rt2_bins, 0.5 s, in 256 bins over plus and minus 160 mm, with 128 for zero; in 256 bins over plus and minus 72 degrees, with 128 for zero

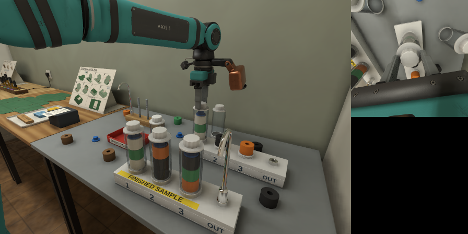R 678 -243 203, 0 0 -100, 100 -8 0, 47. Camera 83 -430 396, 83 41 -37, 44 -90 -1

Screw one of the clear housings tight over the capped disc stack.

0 128 128 128 128 128 234 144
